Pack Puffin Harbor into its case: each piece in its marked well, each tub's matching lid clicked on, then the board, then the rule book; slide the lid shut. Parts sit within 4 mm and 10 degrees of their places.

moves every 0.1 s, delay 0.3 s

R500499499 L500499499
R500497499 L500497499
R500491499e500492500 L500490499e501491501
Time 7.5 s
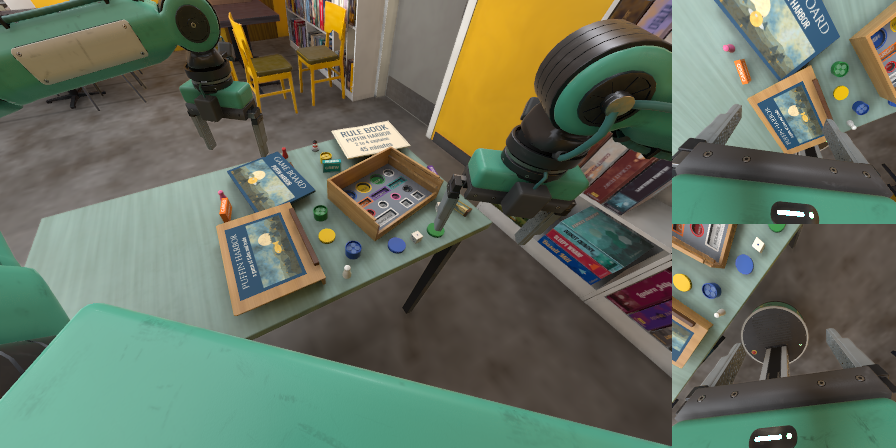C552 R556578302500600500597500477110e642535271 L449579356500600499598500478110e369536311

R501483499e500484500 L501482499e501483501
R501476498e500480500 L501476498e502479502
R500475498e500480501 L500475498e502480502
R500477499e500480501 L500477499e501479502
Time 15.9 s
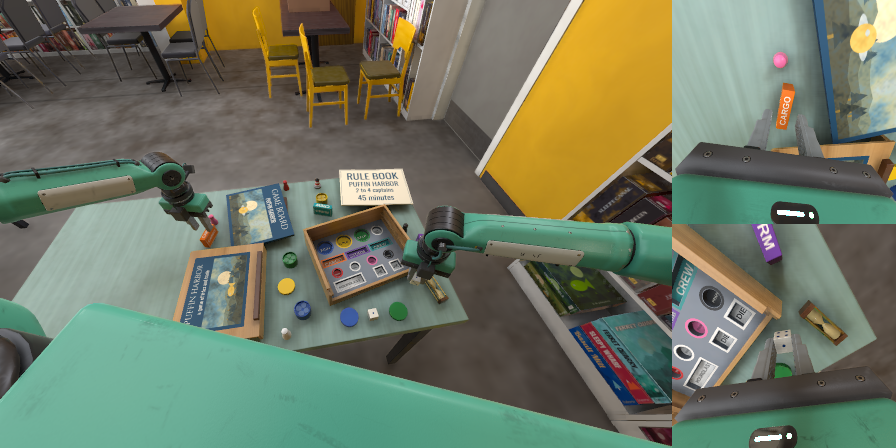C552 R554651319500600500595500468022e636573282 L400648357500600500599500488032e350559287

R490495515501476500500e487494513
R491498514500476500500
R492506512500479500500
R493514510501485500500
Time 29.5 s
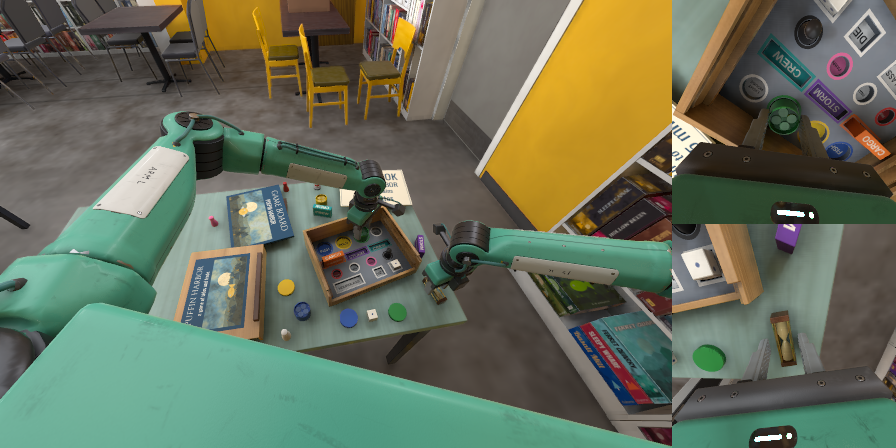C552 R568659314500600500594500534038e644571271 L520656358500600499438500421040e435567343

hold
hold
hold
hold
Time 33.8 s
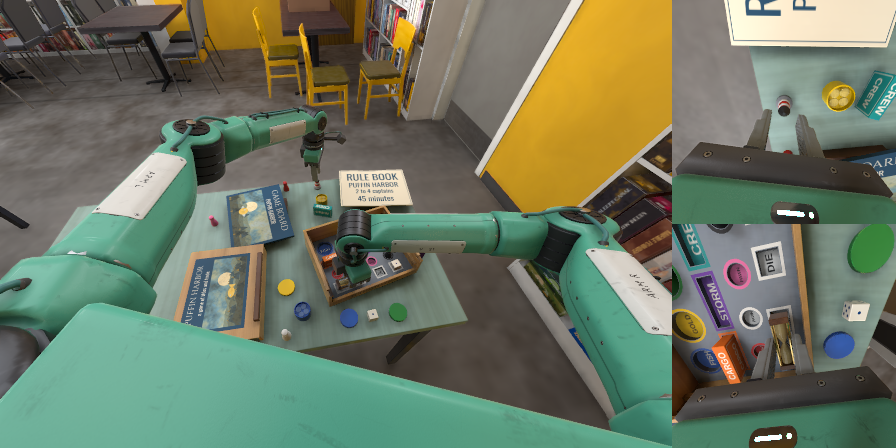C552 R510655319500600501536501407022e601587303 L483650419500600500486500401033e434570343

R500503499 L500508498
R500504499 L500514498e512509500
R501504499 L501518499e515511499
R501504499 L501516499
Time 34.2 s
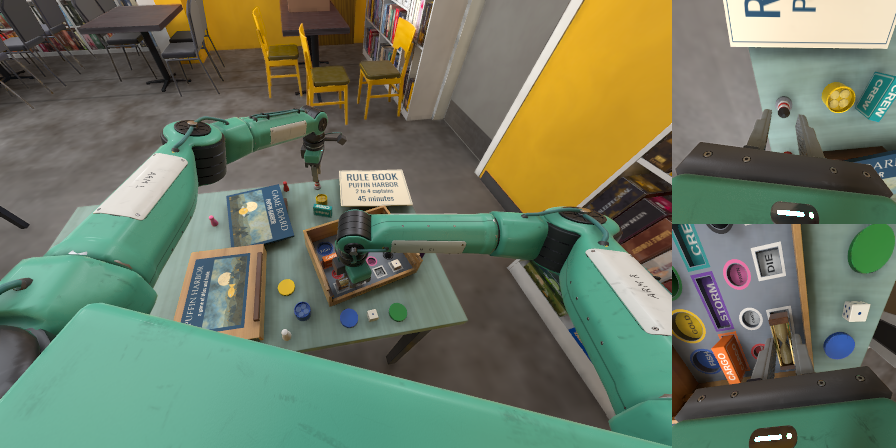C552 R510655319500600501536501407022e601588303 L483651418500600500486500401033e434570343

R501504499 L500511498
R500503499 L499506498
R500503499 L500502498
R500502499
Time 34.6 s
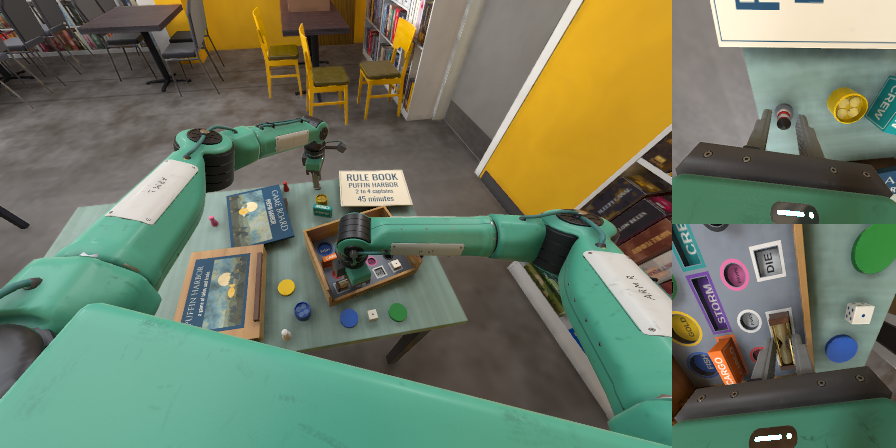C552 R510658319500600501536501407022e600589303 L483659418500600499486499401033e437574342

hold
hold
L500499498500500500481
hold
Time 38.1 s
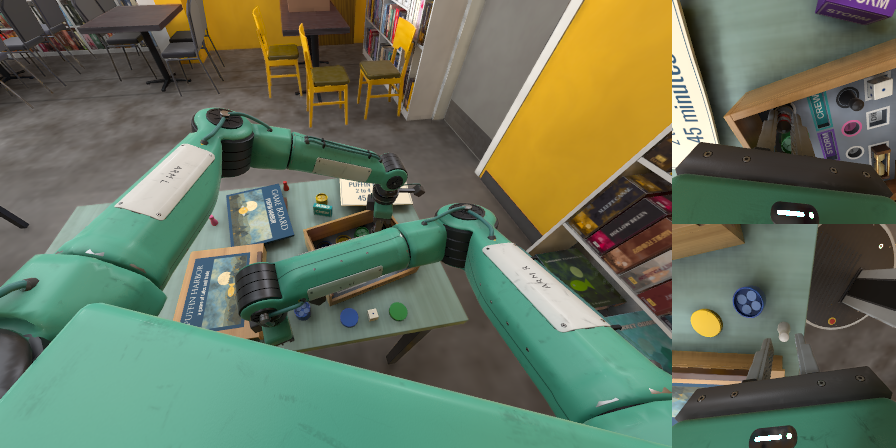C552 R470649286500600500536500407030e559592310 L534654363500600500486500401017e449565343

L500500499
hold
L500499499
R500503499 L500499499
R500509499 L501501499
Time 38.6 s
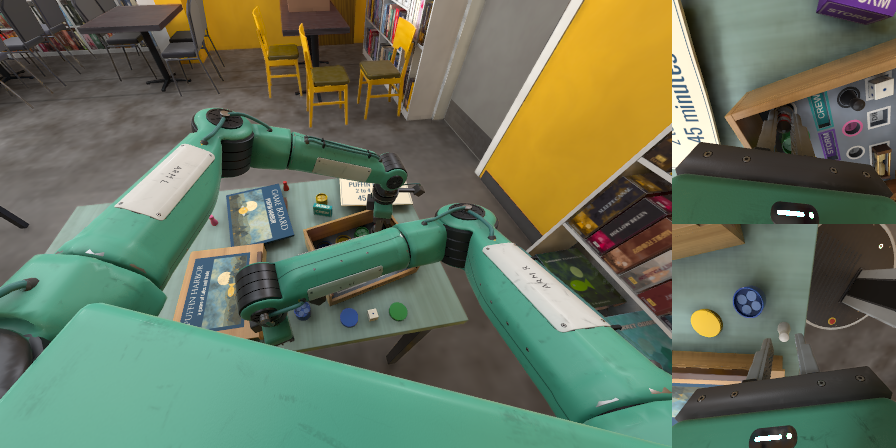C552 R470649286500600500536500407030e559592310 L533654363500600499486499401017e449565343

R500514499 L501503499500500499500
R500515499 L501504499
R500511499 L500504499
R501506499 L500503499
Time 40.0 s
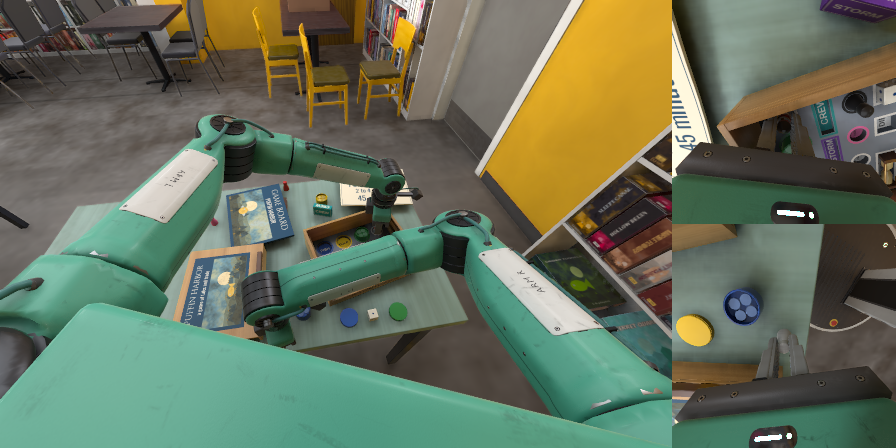C552 R470657286500600500536500407014e559595309 L534658363501600499486500401017e449568343

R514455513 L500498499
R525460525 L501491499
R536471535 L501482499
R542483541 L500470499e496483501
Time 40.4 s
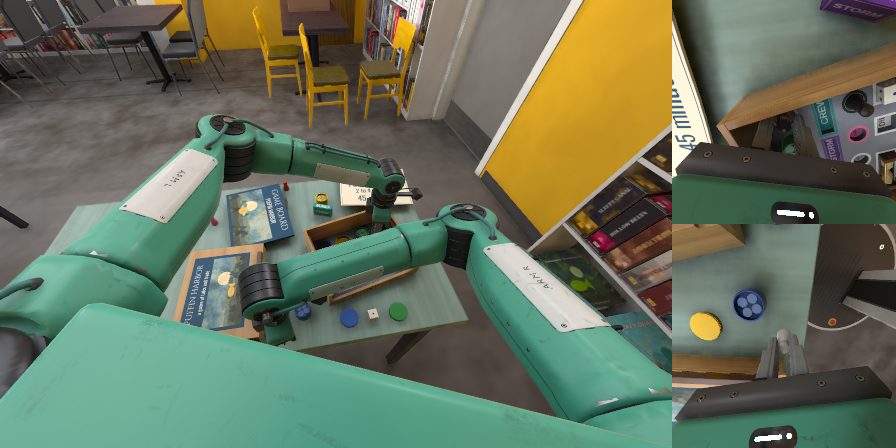C552 R471648287500600500536500407014e560591310 L534658363501600499486499401025e449568343

R543492543e549488494 L499460500e494477502
R543495544e547492492 L494451503e490474502
R544497544 L487449508500502500500e485474501
R543501545 L479460515500509500500
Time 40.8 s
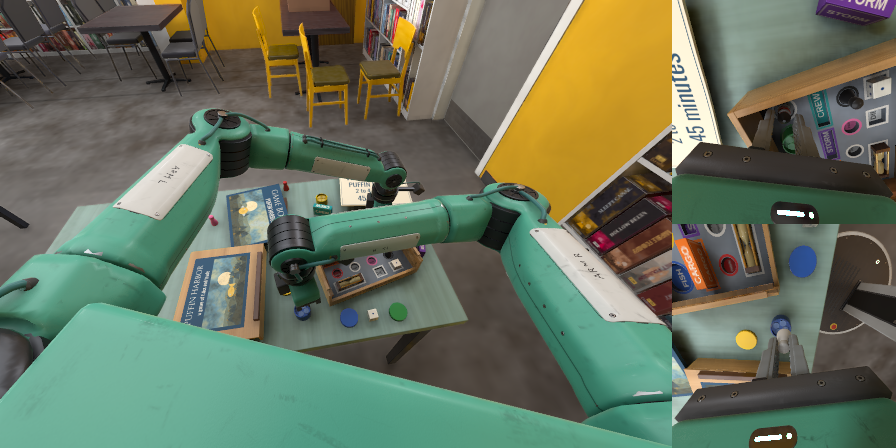C552 R485636301500600500536500407014e577582312 L533652363501600499486499401025e448565343

R540510540 L471480520500516501531
R531527531 L464498526500520501500
R520540520 L460511529500522500500
R509537509 L456518531500523500500e475512498
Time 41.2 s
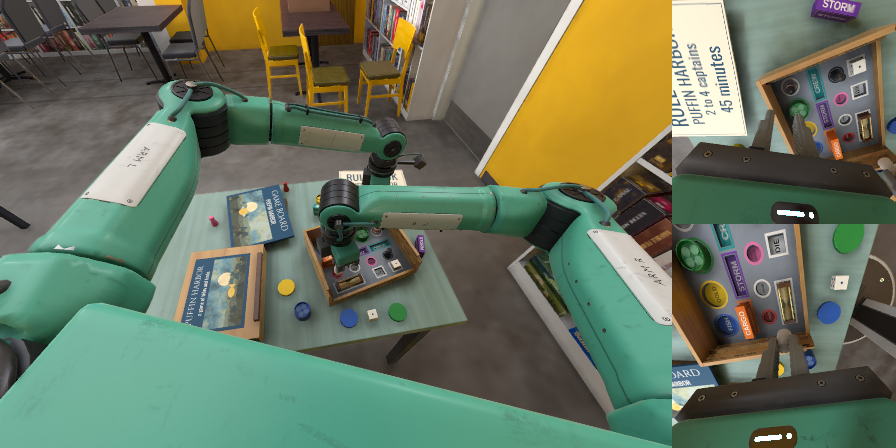C552 R504635321500600500536500407014e596578308 L528632367501600500480500402025e440554344

R502524502 L455519532500522500500e478510498
R500511499 L455519531500521501500
R500503499 L457521530501520501500
L463526526501519500500
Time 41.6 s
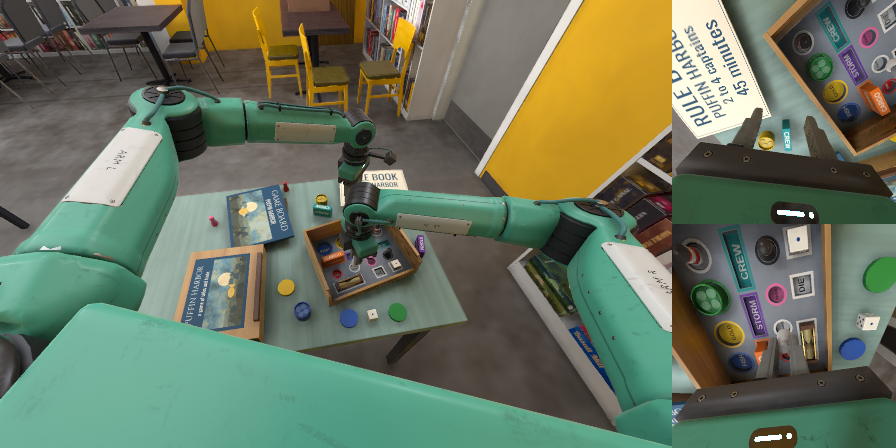C552 R514649331500600500536500407014e602584303 L511635380501600499450499413056e428556343

L469529522501517500500
L482524513501511501500e503514500
L494517504e507509501
L500508499e506505501
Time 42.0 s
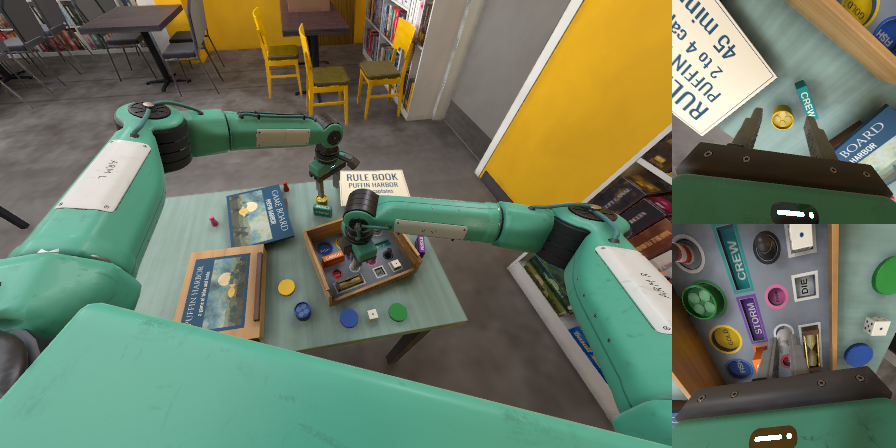C552 R514652331500600500536500407014e602585303 L493645394500600499426499433056e420563342

hold
L500499499
hold
hold
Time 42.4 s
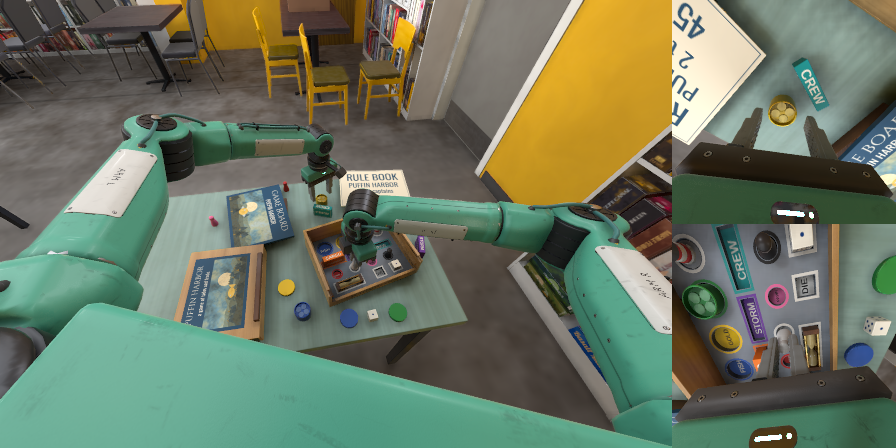C552 R514652331500600500536500407014e602585303 L488654397499600499420499440056e420567341

R501501499 L501503500
R501502499501500500500 L501507500
R501504499 L501509499
R500504499 L500509499
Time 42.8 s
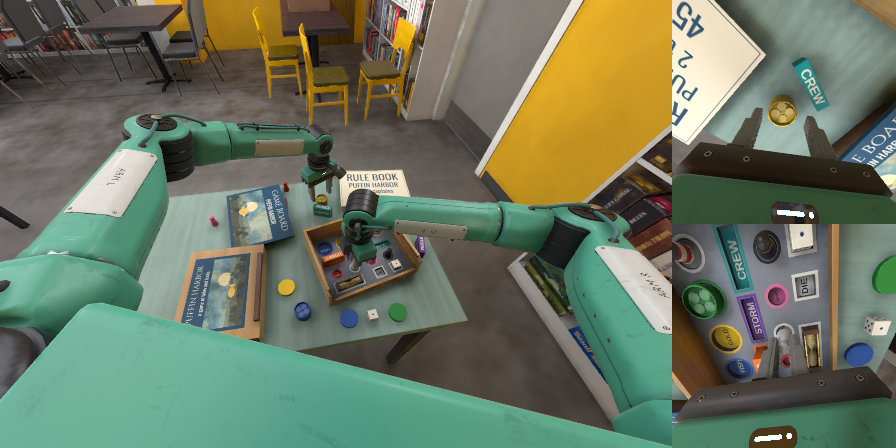C552 R514652331500600500536500407014e602585303 L488654397499600500420499440056e420567341

R500504499 L500506499
R500503499 L500503499500500499482
R500503499
R500503499
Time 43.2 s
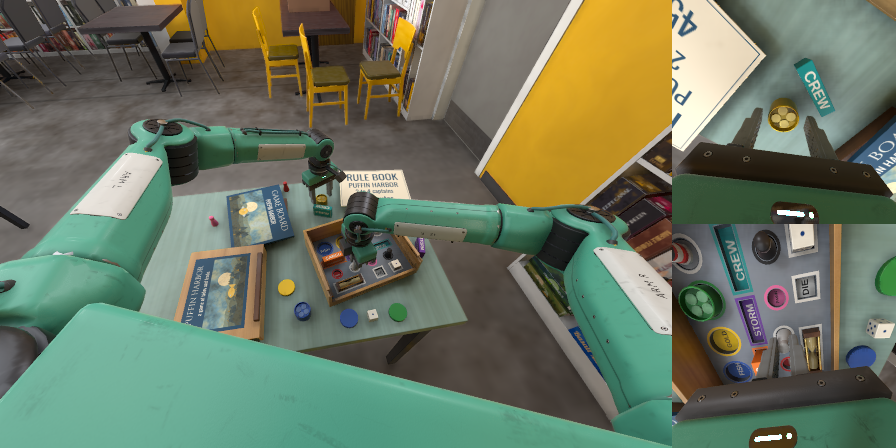C552 R514654331500600501536501407014e602586303 L488658397499600500420499440056e421569341

hold
R501500499
hold
hold
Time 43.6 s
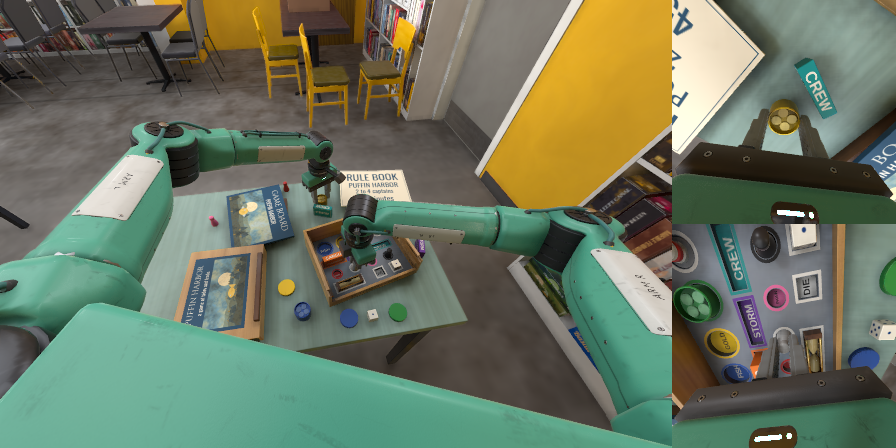C552 R514656331500600501536501407014e602587303 L488659398500600499420500440040e421570341

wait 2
R500499499500500500508
L500497499
L500491499
R501498499 L501481497
R501491499 L504467490500499500500
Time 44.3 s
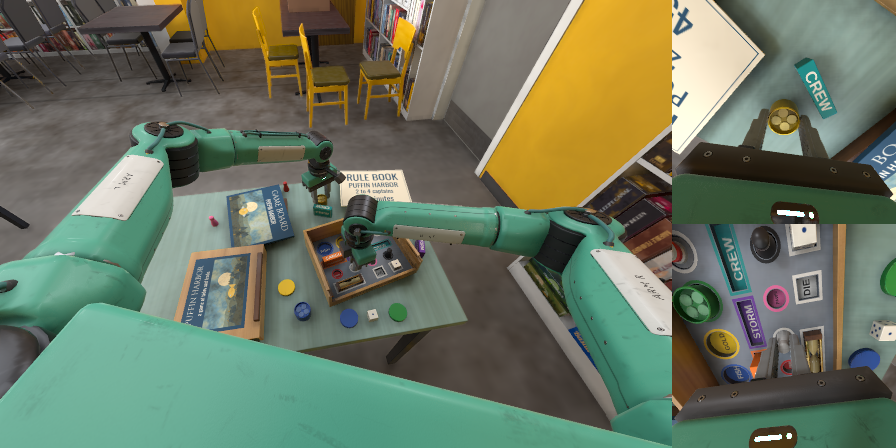C552 R514656331500600501536501407022e602587303 L488659398500600500420500440040e421570341

R499482498 L508456481500498500500e491476500
R495467494e499496502 L513457469500495500500e492474499
R490457489500499500500e496481507 L517463458500493500500e493477499
R478462479500496500500 L520470452499492501500e497482499
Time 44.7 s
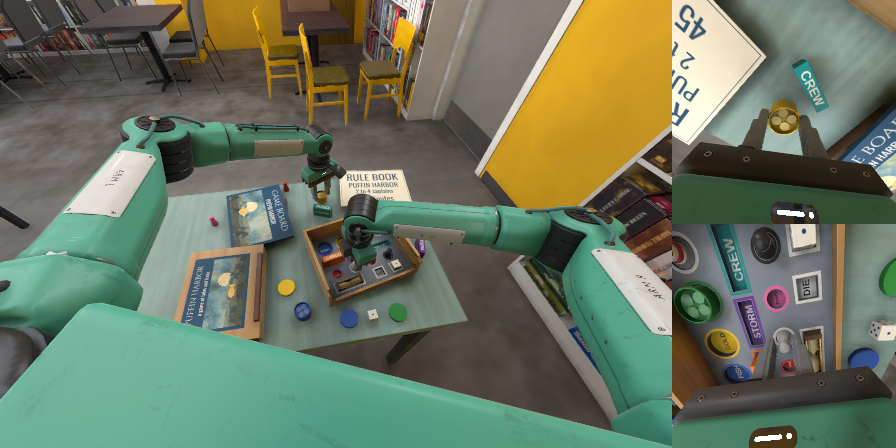C552 R514655331500600501536501407022e602586302 L488651396501600500420500440040e419566341

R466474469500492500535 L521475449499491501500e499485499
R460489463499490500500 L522480447499490500500e502489500
R458500460499490500500 L522486448499490500500e506491501
R457508459500490500500 L520508455500492500500
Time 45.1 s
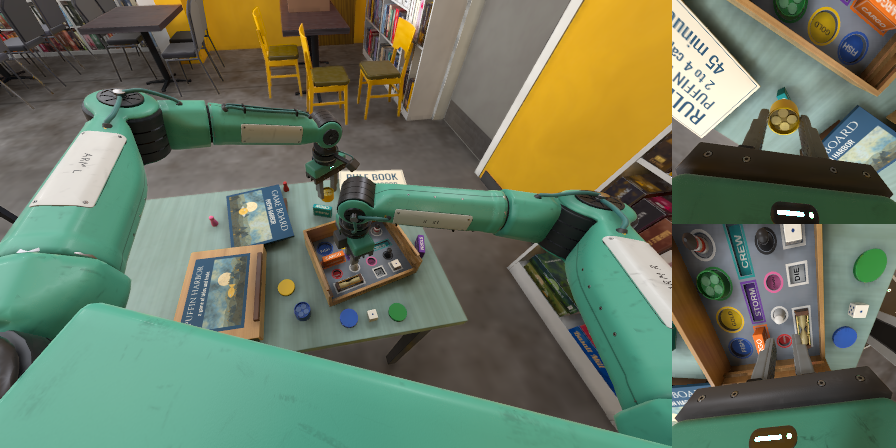C552 R509640327500600501539501408022e599580306 L495635380500600500426500432040e414555341

R460514462500491500500 L516533464500495500500
R466525469500493500500 L510547477
R475533477500495500500e483512500 L505549489499499500500e512527503
R487529486e486517496 L502538495e509520501
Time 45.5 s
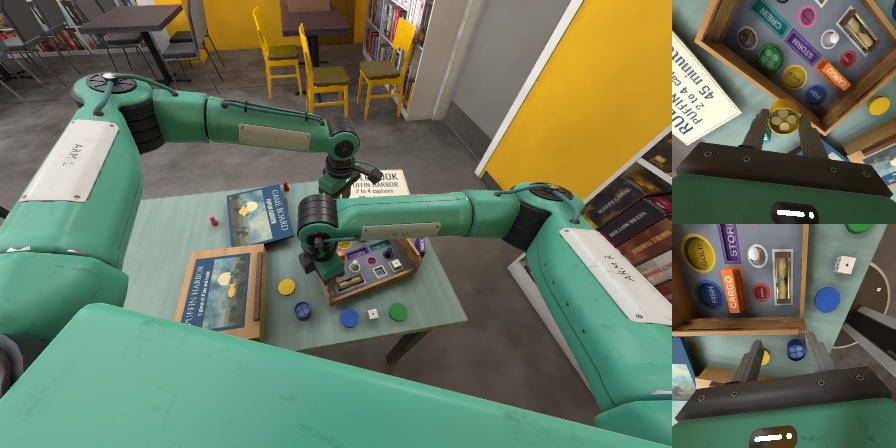C552 R490638310500600501552501415057e583581311 L504631359500600500436500423040e416551341

R495520494500499500500 L502523497
R500511498 L501510498
hold
hold
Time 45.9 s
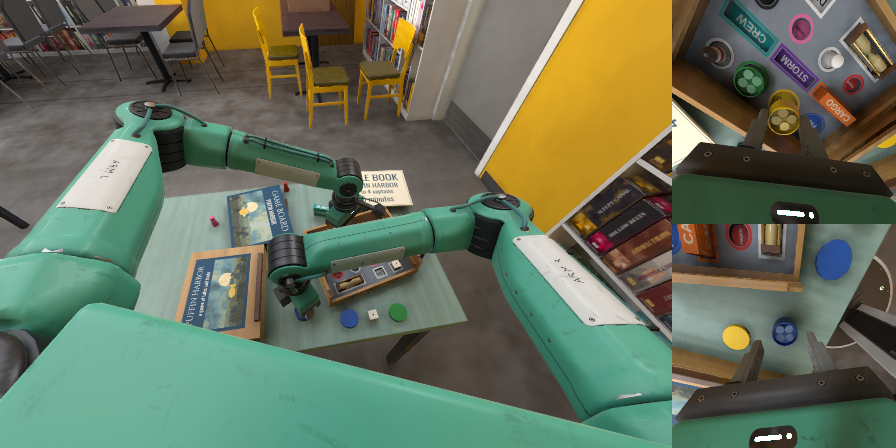C552 R479651300501600500559500419057e571588311 L507651352500600499438499421040e421562342

hold
R501503499 L501501499
R501508499 L501503499
R501510499 L501504499
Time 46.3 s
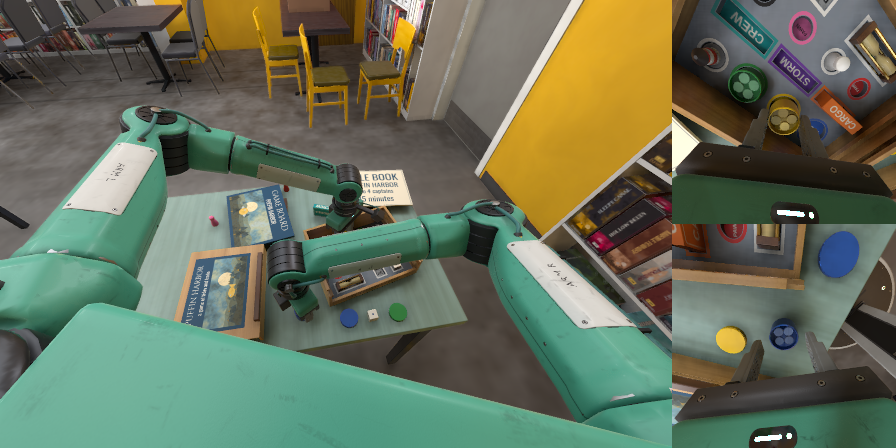C552 R479654300500600500559500419057e570590310 L506654352500600499438499421040e421564342

R501508499 L500503499
R500506499 L500503499
R500504499500500501482 L500503499
L501504499
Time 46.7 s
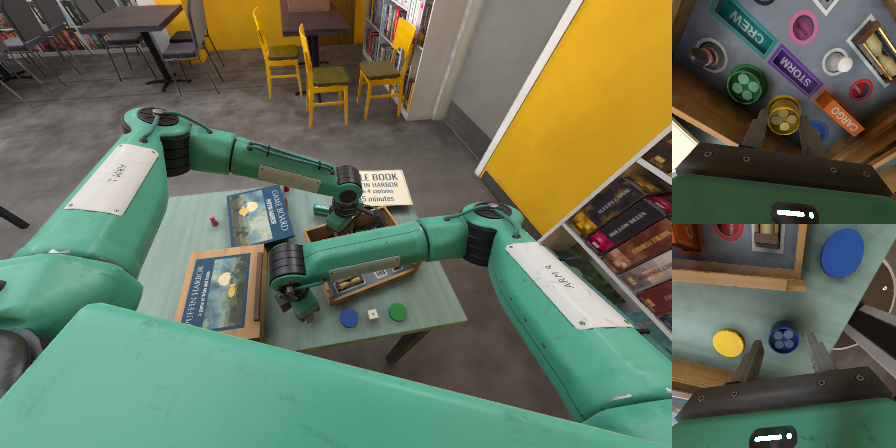C552 R479657300500600500559500419057e570592310 L507655352500600499438499421040e422564342

R501499499500500500500 L501504499
R501499499
hold
hold
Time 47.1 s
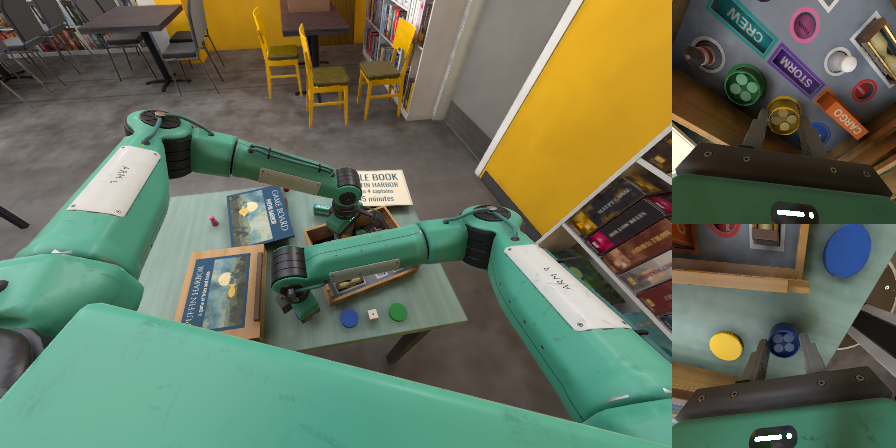C552 R479659300500600500559500419041e570593309 L507657352500600499438499421040e422566342

L500499499500500500508
hold
hold
L501497499
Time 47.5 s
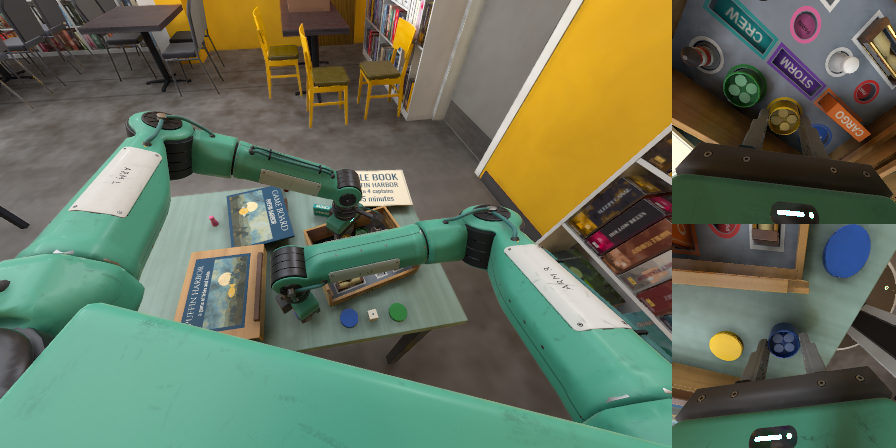C552 R479659300500600500559500419041e570593309 L507658352500600499438499421041e422566342

L501491499
R501498499 L501481499
R501492499 L500467500e495481500
R501482500 L497454502e492475500
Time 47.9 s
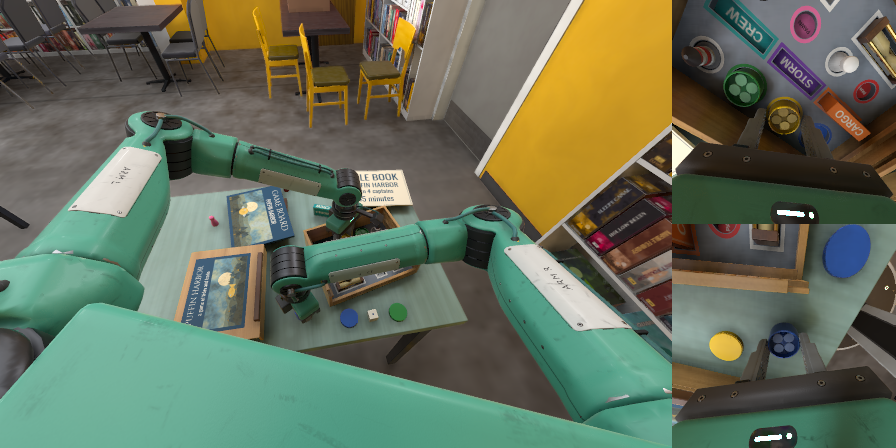C552 R479659300500600500559500419041e570593309 L506657352500600499438499421048e422566342

R502468504e502493502 L492448509e487473497
R503457511500499500500e506478507 L485450517500498500482e483476495
R507457524500493500500e510468509 L475467529500490500500e480485494
R510462537500487500500 L467486538500482500500
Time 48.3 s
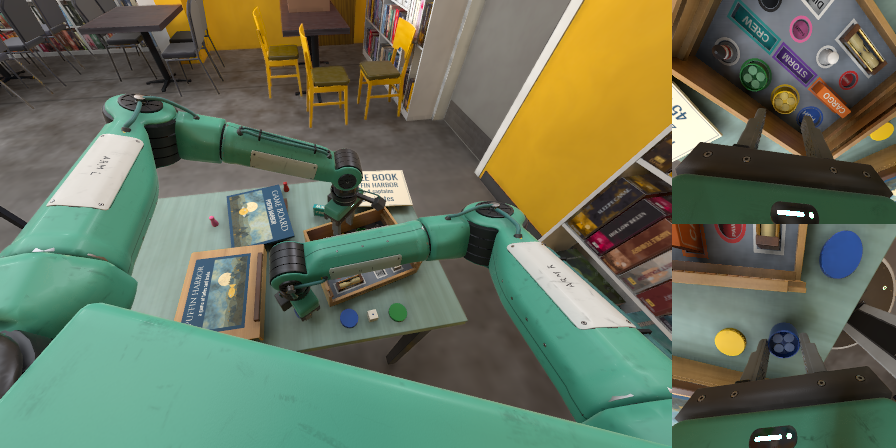C552 R479654300500600500559500419041e570591310 L505641354500600499438499421048e419558342

R513474546500484500500 L463501543500480500500
R515484552500482500500 L463509544500482501500
R516489554500481500500 L463512544500484501500e491507497
R516493552500482500500 L463511544501484500500
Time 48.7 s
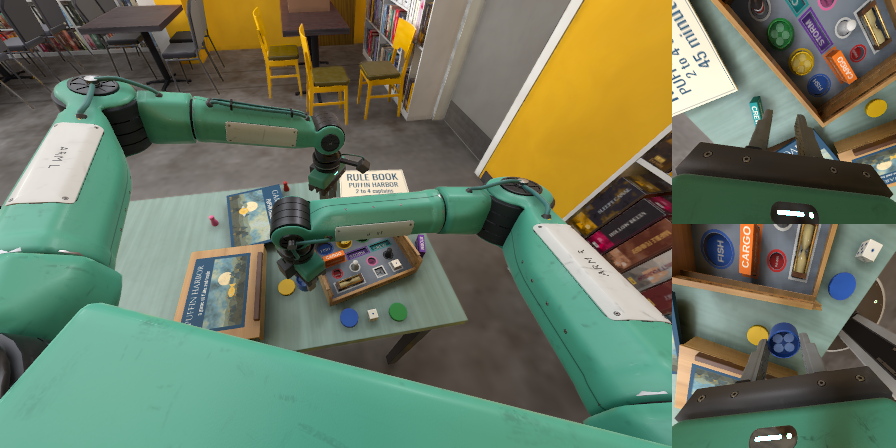C552 R482636313500600500569500428041e574579313 L493629368500600499454500411030e410551339

R515508548501483500500 L462510543501484500500
R512524541501485500500 L461511543500484500500
R508538528501491500500 L462512544501484501500e505511503
R505543513e495513498 L464514543501485501500e511511504
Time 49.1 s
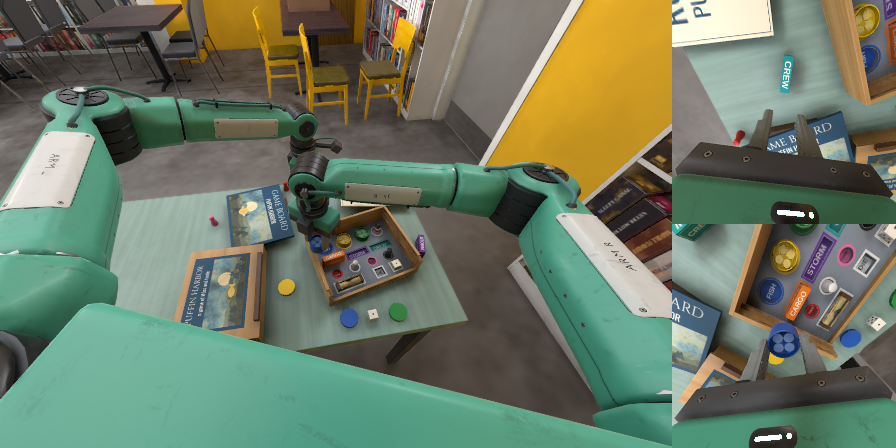C552 R489632337500600500586500449041e579573313 L477635388500600499478499402030e404554337

R503535503e495520496 L468518539501486500500e514516506
R501522500 L471522533501486500500
R500511498500500500500 L483522519501492501500
L494518507
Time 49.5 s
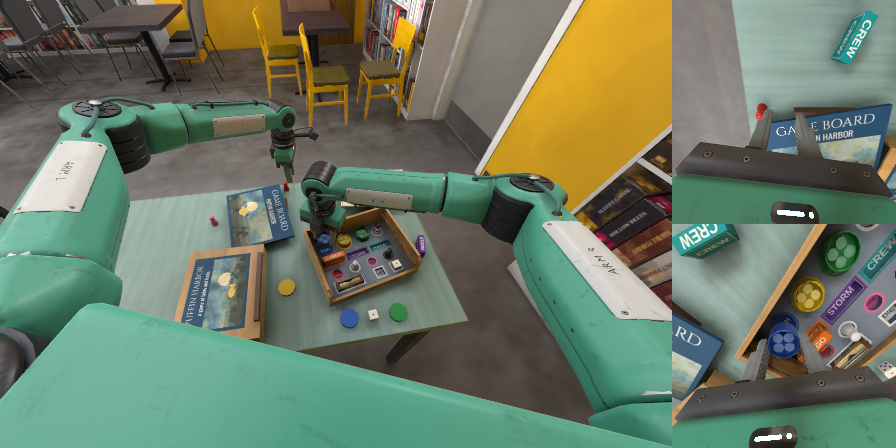C552 R493649347500600500591500459041e578577312 L460641408500600499502499400030e404559337

L500509501501500500500
L501501499
hold
hold
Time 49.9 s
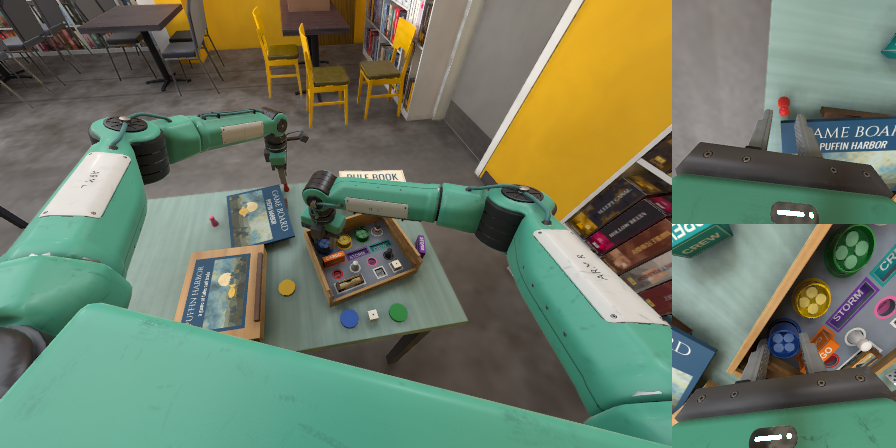C552 R492653347500600500591500460041e577583311 L454651415500600499512499401030e409566338

hold
hold
hold
L502498498
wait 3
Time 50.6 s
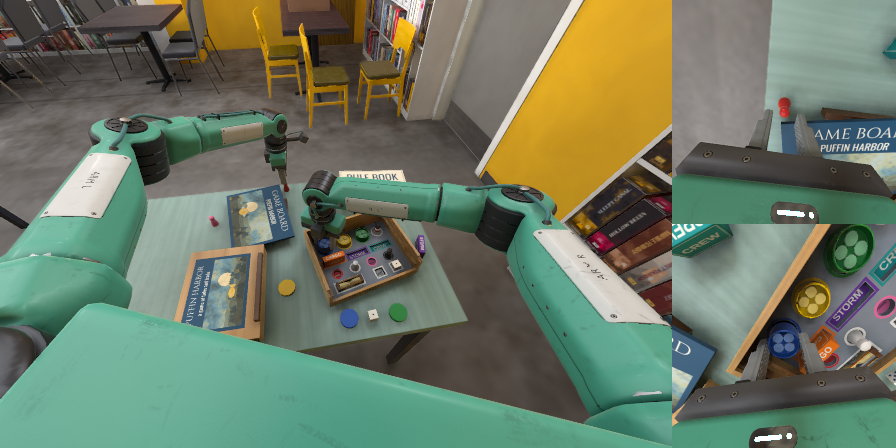C552 R492653347500600500591500460041e577583311 L454651415500600500512500401030e409567338

R501500499 L501505498
R501502499 L501512498
R501504499 L500515498
R500504499 L500513499
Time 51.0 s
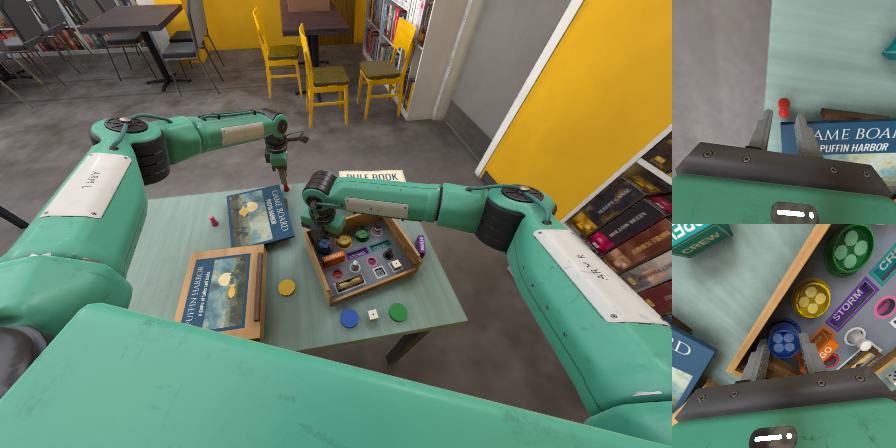C552 R492653347500600500591500460041e577583311 L454651415500600500512500401030e409567338

R500504498 L501508499
R501503498 L501503498500500500481
R501503499 L501500498
R501503500
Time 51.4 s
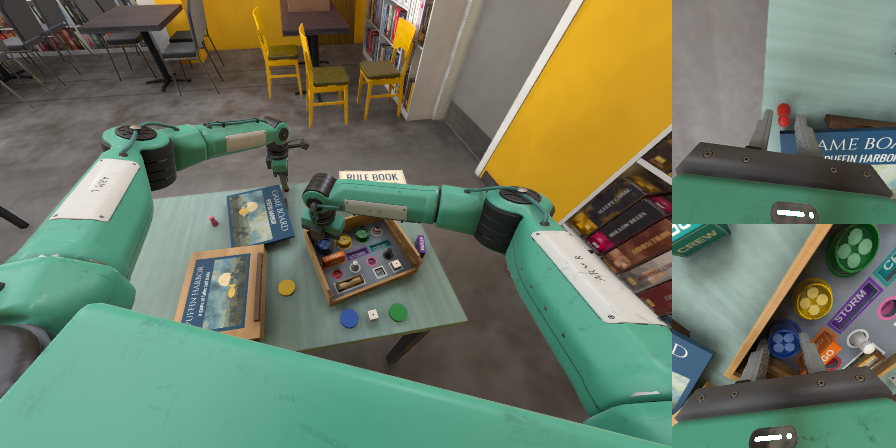C552 R492655347500600500591500460041e577583311 L454658415500600499512499401030e411570338

hold
R501500499
L501499499500500500497
hold
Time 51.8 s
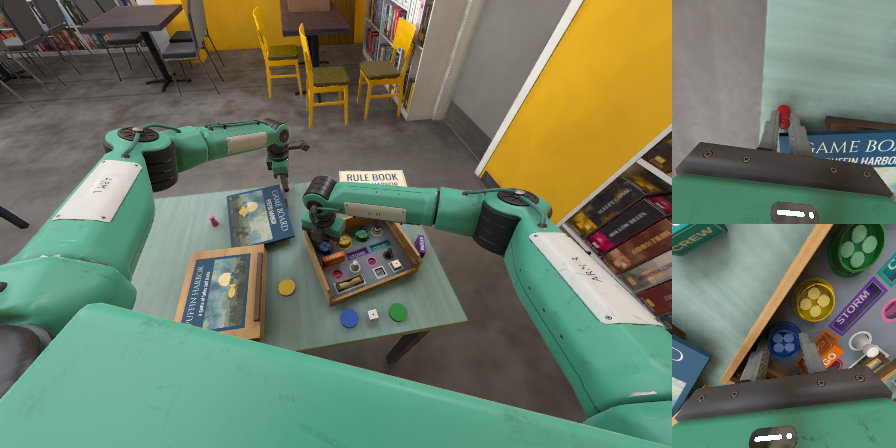C552 R492657347500600500591500459041e576584311 L454659415500600499512499401014e411571339

hold
hold
R500499499500500500506
L501497498
L501490498
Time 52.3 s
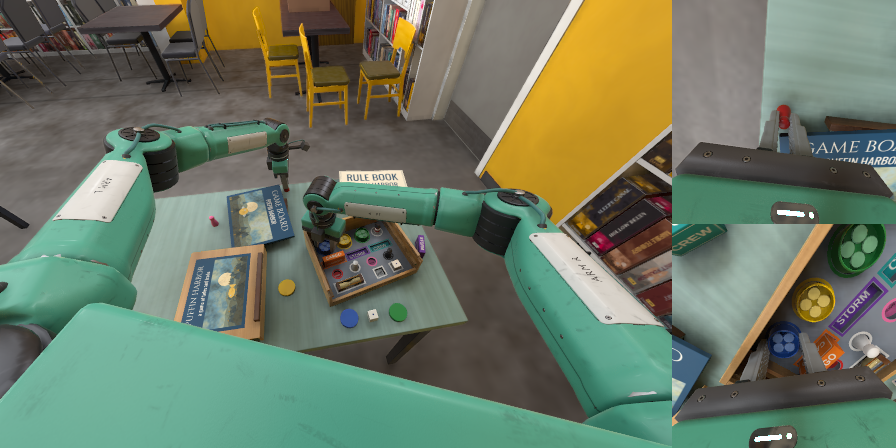C552 R492657347500600500591500460041e577585311 L454659415500600499512499401014e411571339

R501497499 L502480496e499490502
R501490499 L507468488500499500500e491481499
R501481498 L512461476500498500500e483476496
R501471498e500494502 L519467462500497500500e480478494
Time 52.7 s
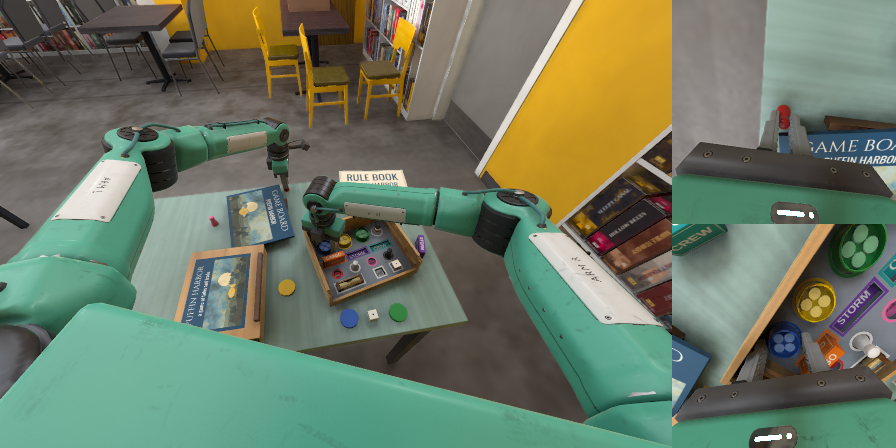C552 R492657347500600500591500459047e576585311 L454657415500600499512499401014e411570338

R503464498e505483503 L525478452500496500500e483483493
R516460499500499500500 L528487447499496500500
R531460500500497500500 L529491446499495500500
R547473499500495500500 L530493446500495500500
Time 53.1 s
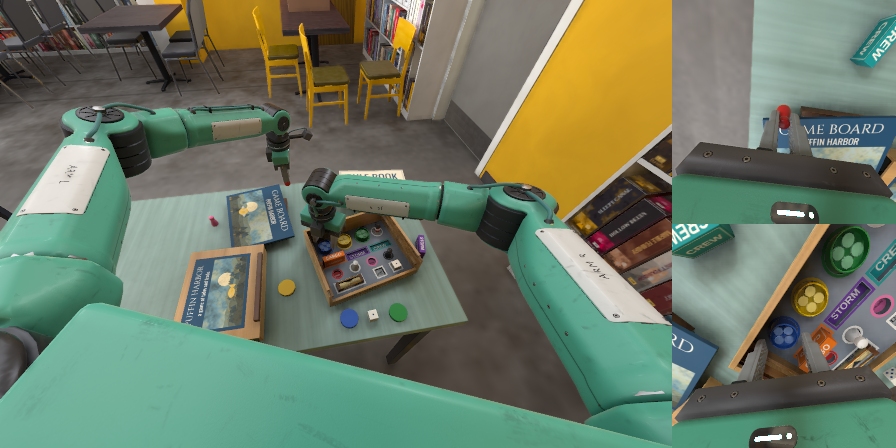C552 R492650347500600500591500460047e578582312 L459643405500600500515500401014e403560336

R559488499500494500486 L530493445500496500500e498494499
R564498499500494500500 L530492445499496500500e505492502
R564502499500493500500 L530493445499495500500e507492503
R563503499499493500500 L529494446499495500500
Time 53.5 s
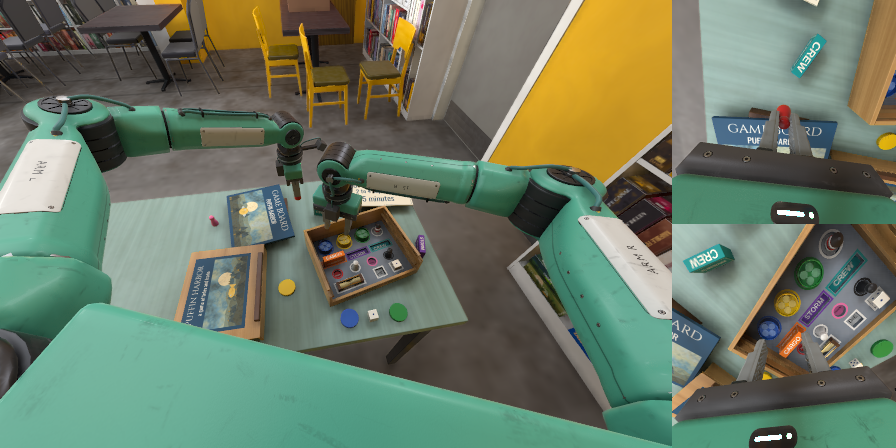C552 R505634347500600500593500463047e591572311 L471639383500600500521500402014e397556334

R564502500500494500500 L529492446500496500500
R564504499500494500500 L529493445500496500500
R561508499500494500500 L529495446499496500500
R553520499500494500500 L528504448499495500500e528501511
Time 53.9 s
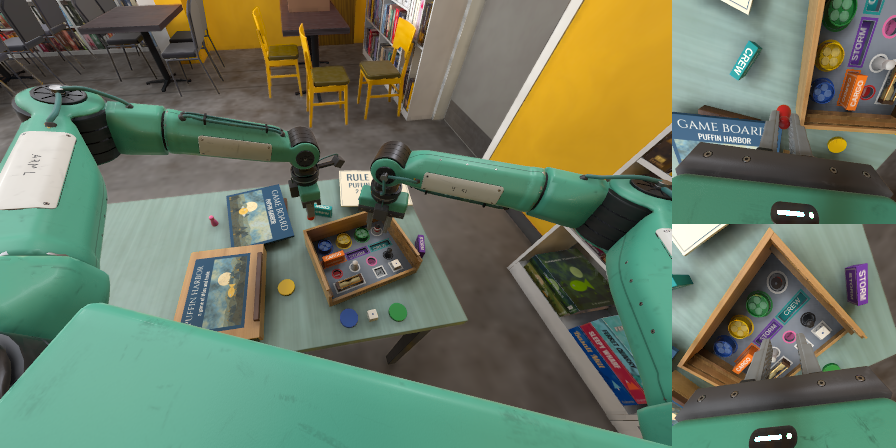C552 R532635347500600500596500473033e613570301 L483636359500600500528500404014e398552335

R541531500500495499500 L526515451499495500500
R523530500 L518530465
R508523500 L510542479
R500511499 L504536490500499499500
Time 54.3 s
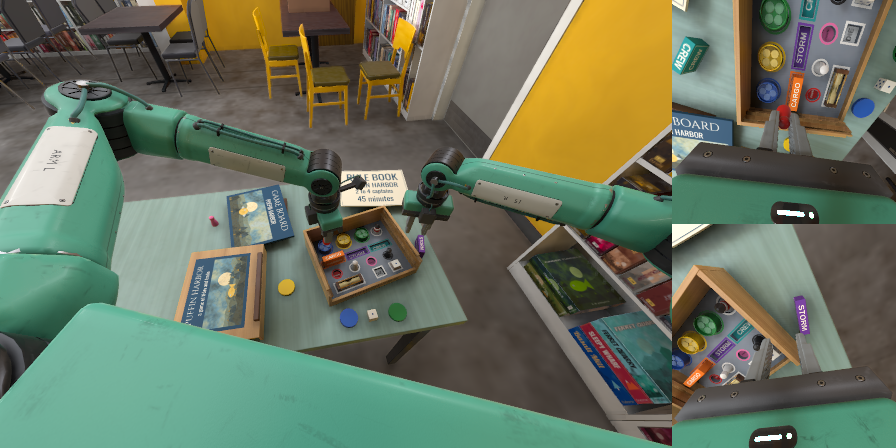C552 R559640347499600501598501482033e630572288 L495635336500600500535500406014e407552339

L500523496
L500509499
R500499499 L500503499
L499500499
